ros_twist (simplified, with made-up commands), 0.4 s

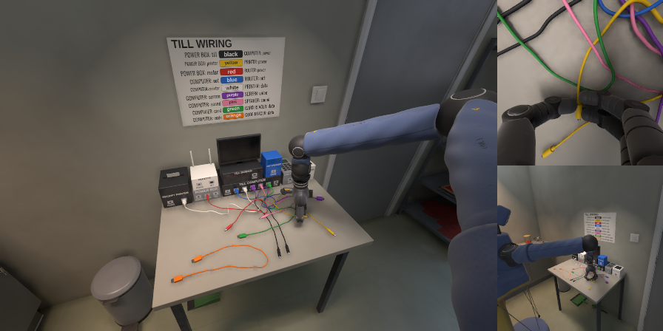R 698 -452 805, -7 -11 -99, 85 -53 0, 3, tips 0 -16 158, 15 7 160, -15 13 160. Base. Head -17 32. Camera 142 -34 1500, 81 -24 -54, -29 -96 0

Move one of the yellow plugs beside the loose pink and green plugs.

twist: {linear: {x: 0.000, y: -0.001, z: 0.010}, angular: {x: 0.00, y: 0.00, z: 0.01}}
gripper: {position: 0.000}
thumb: {thumb_x: 0.000, thumb_y: 0.000, thumb_z: 0.000}
index: {index_x: 0.000, index_y: -0.002, index_z: -0.001}
middle: {middle_x: 0.000, middle_y: 0.000, middle_z: 0.000}
cmd_vel: {linear: {x: 0.000, y: 0.000}, angular: {z: 0.000}}
head: {pan: 0.00, tilt: 0.00}
